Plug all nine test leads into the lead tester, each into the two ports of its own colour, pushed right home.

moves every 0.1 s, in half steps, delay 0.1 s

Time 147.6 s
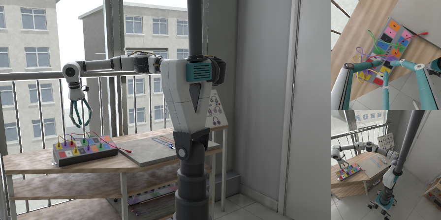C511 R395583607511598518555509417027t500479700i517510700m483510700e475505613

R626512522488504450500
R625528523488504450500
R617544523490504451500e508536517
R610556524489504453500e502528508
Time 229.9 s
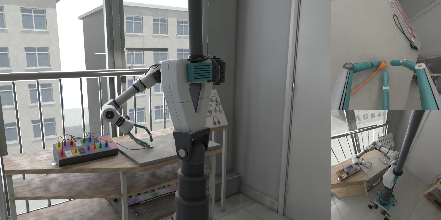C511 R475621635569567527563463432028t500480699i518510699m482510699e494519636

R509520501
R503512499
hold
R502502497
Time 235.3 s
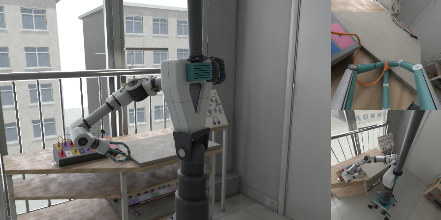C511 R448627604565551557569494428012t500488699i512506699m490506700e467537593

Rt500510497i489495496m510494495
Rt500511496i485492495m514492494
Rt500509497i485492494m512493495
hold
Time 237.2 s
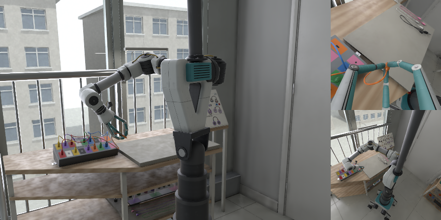C511 R442599610537581545569508428005t500493698i510505699m493505698e482503623

R476432535479500541500t500505499i487495495m509496497
R474440538479500541500
R471448539478500543500i487495495m510496496
R470456540480498544500
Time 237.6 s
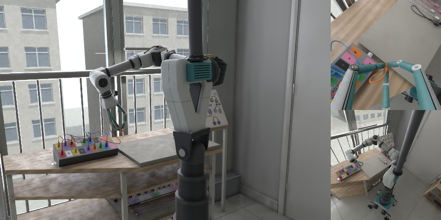C511 R437591615519592535567514427006t500492699i510505699m493505699e493496633

R470464540480498544500
R472474541480498544500
R471482543480500544500
R471494543480500544500
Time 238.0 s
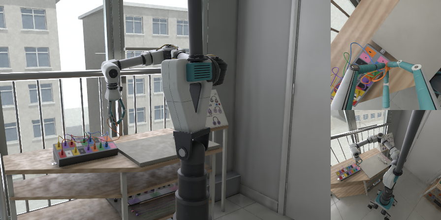C511 R431586621495597524563522426006t500492699i510505699m493505699e509495643

R473504544480500544500
R469520547482498541500
R468536548484498533500
R464556546491498522500
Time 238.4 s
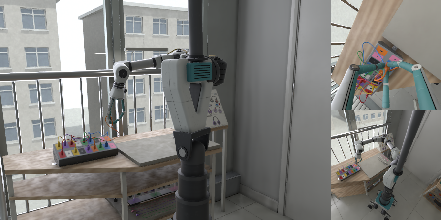C511 R424587628472595513558527423006t500492699i510505699m493505699e524501651

R465568542494500513500
R470566533e496542502
R480556525e491530499
R489538514501500503500
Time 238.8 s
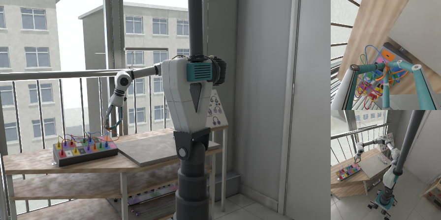C511 R418598635465593509556528422006t500492699i510505699m493505699e527509653

R494524506
R497512501t500508497i489494496m510493496
hold
hold
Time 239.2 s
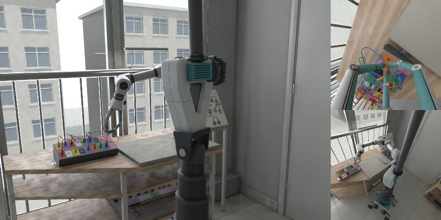C511 R417602637464593509555529422005t500493698i510505699m493504699e526512653

hold
hold
R499506497509494501500
R497516498514488500500
R494524499516486501500
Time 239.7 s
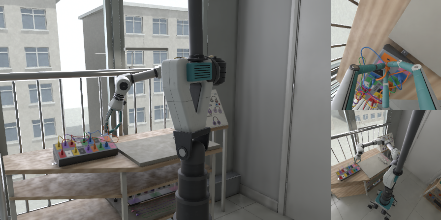C511 R417602637464593510556529422005t500493698i510505699m493504698e526512653

R494524501513490501500
R496520502
R499516502504498500500
R500512500
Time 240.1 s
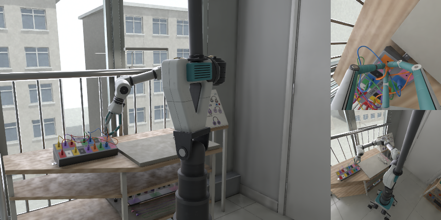C511 R416606637463592514560536429005t500493698i510505699m493504698e524513652

R500510500
R500508500i488494495m511494495
Rt500509497i486493495m513493495
Rt500510496i485492494m515492494
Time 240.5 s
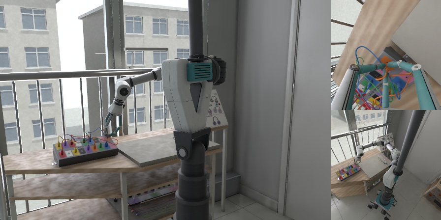C511 R416608638463592515561536429004t500493698i510505698m493503698e524514652

Rt500511496i484491494
hold
hold
R500508500t500512495i482490492m518491492
R500512500t500513495i481490492
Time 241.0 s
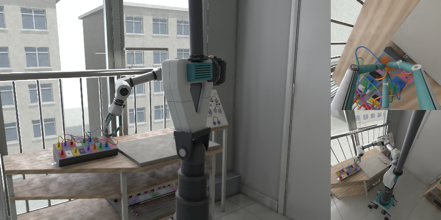C511 R416608638463592515561536429003t500494698i510505698m493503698e524514652

R500514500m519490492
R499516502
hold
hold
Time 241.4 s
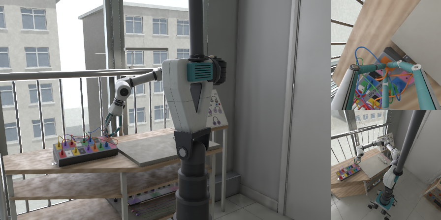C511 R416608638463591515560536429003t500494697i509505698m493502698e524514652

hold
R499516497t500515494i479488491m521490490
R499518497t500516494i477487490m523489489
R499520497
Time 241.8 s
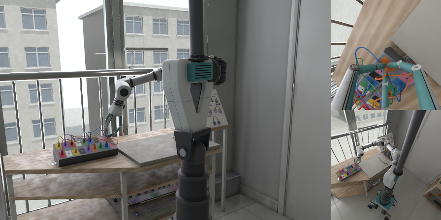C511 R416609638463591515560536429003t500494697i509505698m493501698e523514652

R498518499m524489489
hold
hold
R499506497
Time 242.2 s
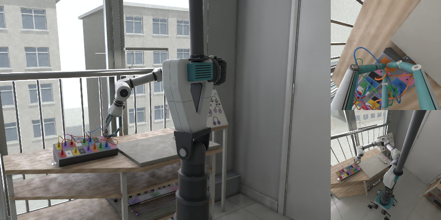C511 R416609638462591515560537429002t500494697i509505698m493501698e523515652

R500498496500500500500m523490489
R500496496t500510496i484491493m516494493
Rt500497500i497498499m502502499
Rt500489502i506503501m493507501
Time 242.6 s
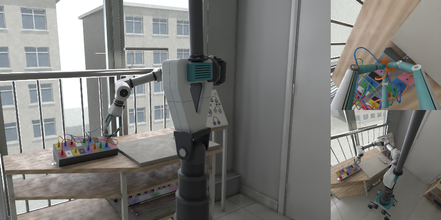C511 R416609638463592515561537429003t500494697i509505698m493501698e523515652

Rt500488503i507504502m491508502
Rt500491502i507504502m491508502
R501498498t500497500i503502501m496503501
hold
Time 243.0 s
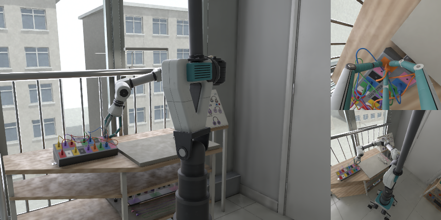C511 R416609638463591515561536429024t500481700i516509700m484510700e524515652

Rm501499500
R500494496
R501490494
R501486494500502496500
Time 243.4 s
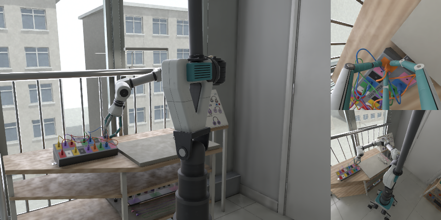C511 R416609638463591515561536429024t500481699i516510700m485509700e524515652

R500482493502504489500
R496474491504506479500
R495464485506508468500t500497500i502501500m497502500
R499454483505510461500
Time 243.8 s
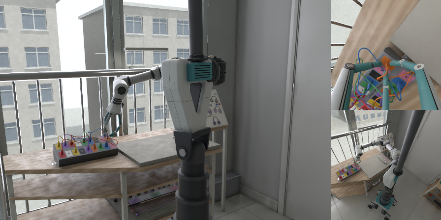C511 R416606638469594517561533428024t500481699i516510700m485509700e521513651

R505444480504512460500
R523434481500516462500
R544430485495520466500
R572432490490526468500e502464497
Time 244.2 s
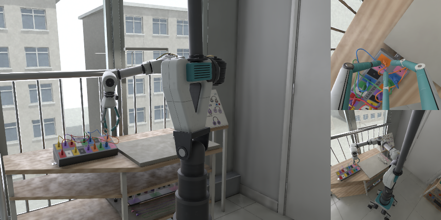C511 R419598635491598520562521424029t500478699i518511700m482511700e509507645

R594442497487530468500e524470508
R613458504486530470500
R624472509486528473500
R632484511487526475500
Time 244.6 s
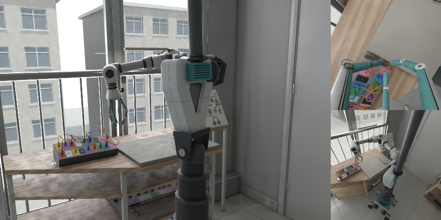C511 R435589635511599513551505414030t500478699i518511700m482511700e512501646

R635492513487526475500
R634500515489524476500
R634506515489522476500
R633512517489522479500
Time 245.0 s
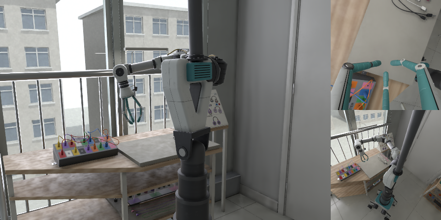C511 R458588637525597503539494408030t500478699i518511700m482511700e525501651

R635516518489522479500
R635520518489522479500e593514518
R633524517489520479500
R632528519489520479500
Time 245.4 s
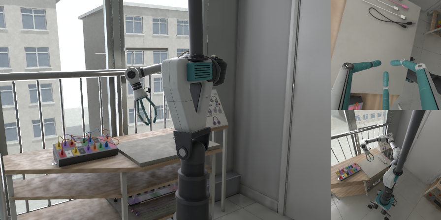C511 R484592641536593493524483404030t500478699i518511700m482511700e544504656

R631530520489520479500
R631534520489522479500
R631538520490522478500
R629542519490522478500
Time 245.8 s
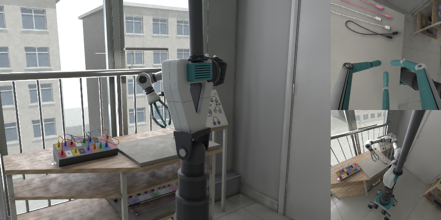C511 R506597644545587482510475404030t500478699i518511700m482511700e559508657

R627546520489522476500
R625554519487524475500
R619560520487526475500
R610564516489524476500e542530493
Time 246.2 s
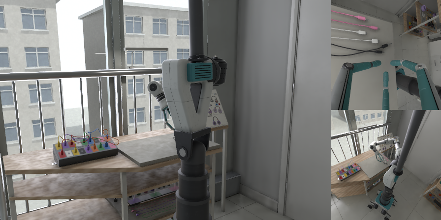C511 R525604647552580472496469405030t500478699i518511700m482511700e568512656

R595564514491522480500e526526495
R573560508494514487500
R552550504496508491500
R532536498
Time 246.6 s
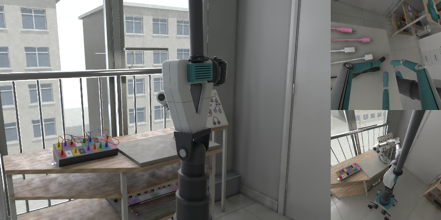C511 R541615649557572461481465408030t500478699i518511700m482511700e574518655

R517524496
hold
R502504497
hold
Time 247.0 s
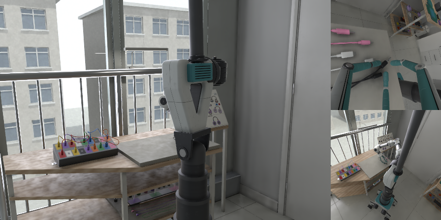C511 R543618649557572460480465408030t500478699i518511700m482511700e574519655

hold
hold
R501498494502494504500t500502500i497498500m503498500
R504500490503486507500i496498499m504498499
R508502486505476510500t500504499i494496498m506497498
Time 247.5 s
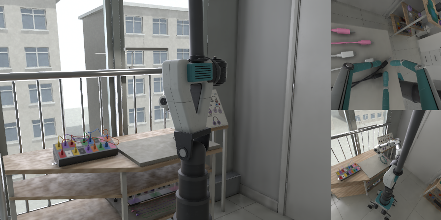C511 R543618648557572462482465408026t500480699i517510700m483510700e574519655

R511504483506470513500t500501500i499499500m501499500
R512504481508466514500t500503499i496498499m504498499
R512506481507468511500t500500501i502502501m498501501
R510514485506476509500
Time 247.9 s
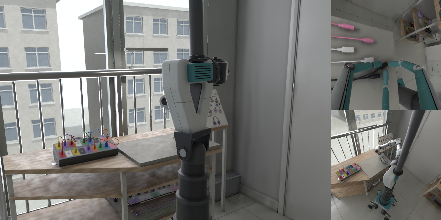C511 R545620647557578476502468405018t500483699i512507699m488507698e579518654

R509520489
R506520494
R505516496i501500500
R502510497
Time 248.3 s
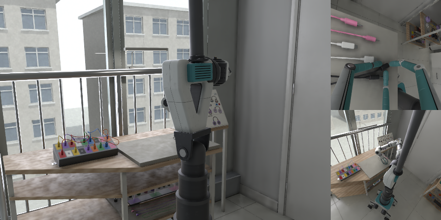C511 R546623646557580480508470405022t500482700i515509699m485509699e580518654

hold
hold
Rt500503500i498499500m502499500
Rt500505500i496497500m504498500
R501498498t500505500
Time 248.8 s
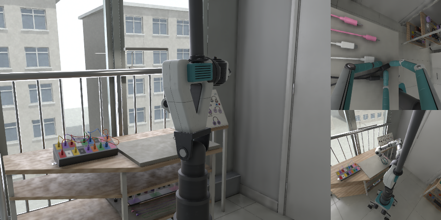C511 R546624646557580480508470405022t500482700i515509699m485509699e580519654

Rt500501500i499500500m501499500
Rt500504498i496498498m505496498
hold
Rt500505499i495497499m506495498
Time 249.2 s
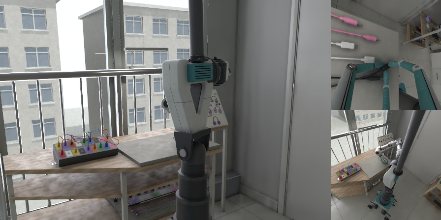C511 R546624646557580480508470405016t500486700i512507699m487509700e580519654

Ri496498499m506494498
Rm505494498
hold
hold
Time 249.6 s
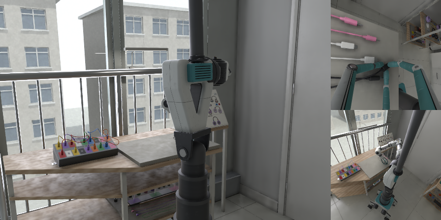C511 R546624646557580480508470405014t500486700i511506699m488509700e580519654

R490490494500496500500
R479482489500492500500
R451470477499484497500
R428462465500476496500i498501500m505494498
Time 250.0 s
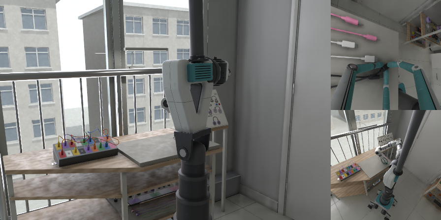C511 R545623646557580481510470405013t500486700i509505698m488508700e579518654

R400464452501468494500e384490520
R384468444501464494500e360492517
R373476440500464493500e345494510
R369482438500466493500
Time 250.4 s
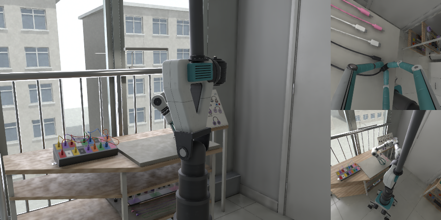C511 R532618640562578491524470408013t500486700i509506699m487508700e563517657

R369488438500468493500
R369490438500470496500
R371494439500472496500
R371496439500472496500i499500500m505493497
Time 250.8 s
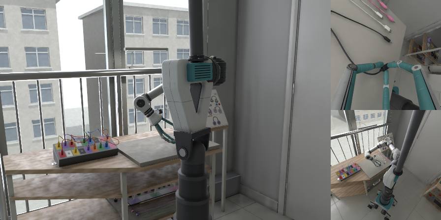C511 R510616631566575503540468414013t500486700i509506699m487508700e536518655

R371498439500472496500
R371500439500470496500
R371504439500470496500
R371506439502470497500i501500500
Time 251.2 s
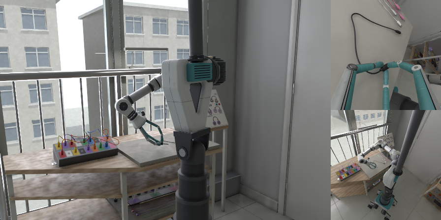C511 R489615622567573513552467421013t500486700i509506699m487508699e512521647

R372510437500468496500e365504402
R374512438501466494500e368496390
R382516441501464494500
R392520447503464495500
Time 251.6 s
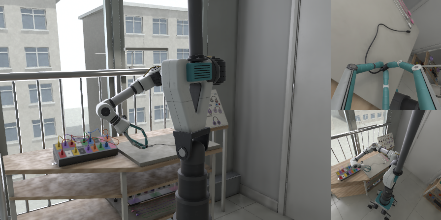C511 R466617612566570527565465433014t500486700i510506699m487508699e484523626

R414522456502470497500
R436524467501478498500
R459520479
R477516488
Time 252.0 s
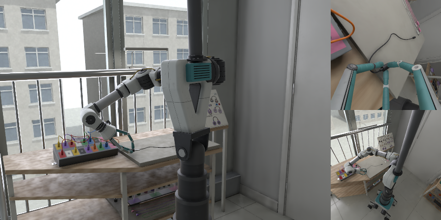C511 R452620607563568537574464443014t500486700i510506699m487508699e476526615

R490508494
hold
hold
R499498497
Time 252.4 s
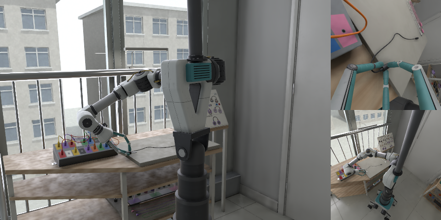C511 R449623605562568539575464445014t500486700i510506699m487508699e474528612

R499498497500498500500
hold
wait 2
R500504496t500508497i496499499m509492496
R499508494i495498499m510491496
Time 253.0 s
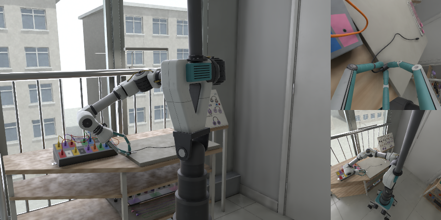C511 R449623605561569539575463445014t500486700i510506699m487508699e474528611

R499510494t500508497
R500508496501500498500t500506498i497499499m508492497
R500508496503500495500t500502500i499500500m503497499
R500510493506500490500t500499500i501500500m499500500
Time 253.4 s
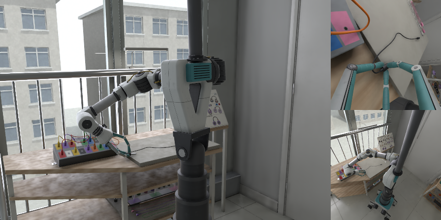C511 R449624605562568539575463445012t500487699i508506699m487508699e473529610

R497514493510500485500t500498500i502501500m499501500
R497516493511500483500t500498500i502501500m498501500
R496514495513500482500
R499512494512498484500t500499500m499500500
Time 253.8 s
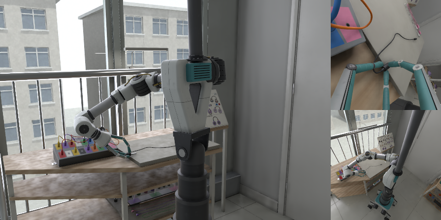C511 R449626604566562542572460444018t500485699i513508699m486509700e470533604

Ri497499499m501499500
hold
R501502498501500498500i495498499
Ri494498499
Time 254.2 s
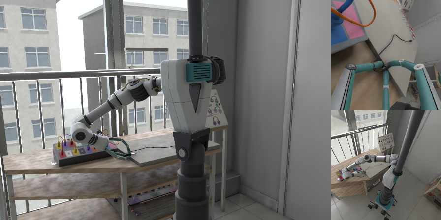C511 R448627604570555545570459442020t500484699i515509699m486509700e468538597

hold
R501500498t500502500i499500500m502498500
Rt500504500i501500500m504497500
Rt500504500m504497500
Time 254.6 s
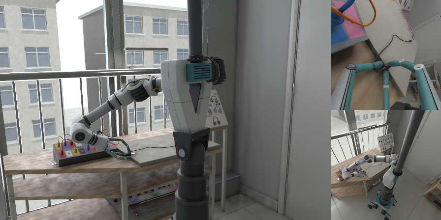C511 R448627604571554545570458442019t500485699i515509699m487508700e468538596

Rt500504500m504497500
Rt500505500m505497500
Rt500503499i495498499m505497498
Rt500508497i489494497m511494495
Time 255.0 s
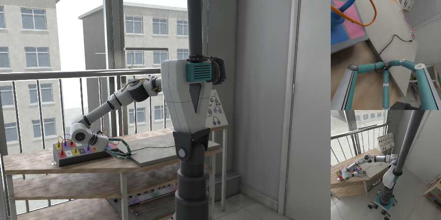C511 R448627604571555545570458442015t500489700i517509699m490506700e468538596

Rt500508497i487493497m511493495
hold
hold
Rt500508497i486493495m512492495
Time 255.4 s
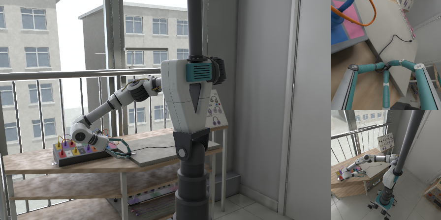C511 R448627604571555545570458442013t500490699i517509700m492506699e468538597

Rt500509497i485492495m513492495
Rt500511496i484492494m514491494
hold
hold
